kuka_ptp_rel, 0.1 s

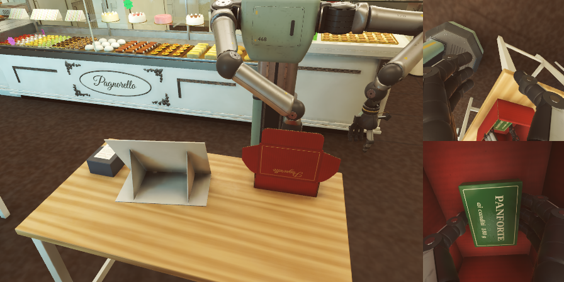R joints 74 -12 -117 70 -62 -7 -7, 419 114 821, 0 0 -100, -100 -2 0, 70, tips 0 -45 145, 23 43 146, 0 43 146, -23 43 146. L joints 89 93 -124 134 -63 -24 -35, 255 397 922, 1 -1 -100, 94 33 1, 59, tips 0 40 145, 23 -38 146, 0 -38 147, -23 -37 147. Torso joints 857. Base. Camera 1427 114 1642, -80 -25 -55, -28 96 -3

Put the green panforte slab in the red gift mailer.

R: PTP_REL {A1 -0.05, A2 -0.01, A3 -0.02, A4 0.00, A5 0.02, A6 -0.04, A7 0.01}
R: GRIP(55.0)
R: SET_thumb({thumb_x 0.0, thumb_y -8.9, thumb_z 1.0})
R: SET_index({index_x 0.0, index_y 4.5, index_z 0.4})
R: SET_middle({middle_x 0.0, middle_y 4.4, middle_z 0.4})
R: SET_ring({ring_x 0.0, ring_y 5.3, ring_z 0.7})
L: PTP_REL {A1 0.02, A2 0.02, A3 0.02, A4 0.02, A5 -0.05, A6 0.02, A7 0.02}
L: GRIP(59.6)
